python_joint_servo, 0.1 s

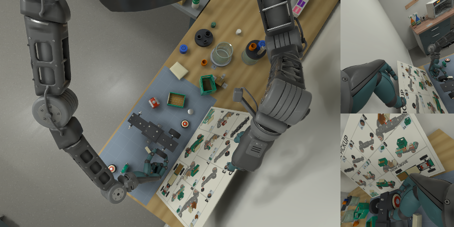R joints 50 27 -82 40 139 -71 -13, 489 -133 88, -73 63 -27, 66 56 -50, 29, tips 15 15 124, 15 73 125, 6 45 63, -10 43 56. L joints 44 17 -30 111 39 -99 12, 537 67 407, 0 0 -100, -82 57 0, 35, tips 15 -12 124, 15 -81 125, 7 -44 74, -10 -40 66. Torso joints 581. Base. Camera 492 -100 1040, -16 5 -99, 28 96 1
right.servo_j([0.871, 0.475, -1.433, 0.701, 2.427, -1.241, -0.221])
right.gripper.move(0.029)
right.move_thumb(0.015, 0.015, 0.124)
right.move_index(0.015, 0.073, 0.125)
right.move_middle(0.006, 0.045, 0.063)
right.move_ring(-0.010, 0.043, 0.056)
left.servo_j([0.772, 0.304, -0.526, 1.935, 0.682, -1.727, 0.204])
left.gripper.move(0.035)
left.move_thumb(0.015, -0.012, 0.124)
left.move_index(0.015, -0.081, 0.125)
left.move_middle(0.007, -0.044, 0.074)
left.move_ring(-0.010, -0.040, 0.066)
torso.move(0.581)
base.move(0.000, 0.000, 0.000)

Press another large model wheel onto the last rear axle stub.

right.servo_j([0.867, 0.489, -1.433, 0.737, 2.424, -1.223, -0.209])
right.gripper.move(0.014)
right.move_thumb(0.017, 0.034, 0.121)
right.move_index(0.018, 0.056, 0.121)
right.move_middle(0.006, 0.044, 0.063)
left.gripper.move(0.036)
left.move_middle(0.007, -0.044, 0.073)
